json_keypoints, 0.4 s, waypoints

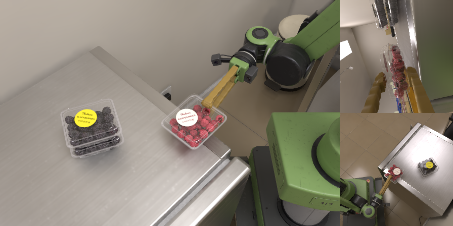R 9 -424 49, 82 -57 -5, -4 3 -100, 41. Camera 517 -509 715, -60 -1 -80, 0 100 -1
{"arm": {"points": [-89.0, -355.3, 55.1, 10.3, -425.1, 79.5, 7.9, -423.2, 18.5]}}

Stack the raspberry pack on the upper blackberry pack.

{"arm": {"points": [-86.7, -458.1, 130.1, 6.9, -535.0, 153.6, 4.9, -533.4, 96.1]}}
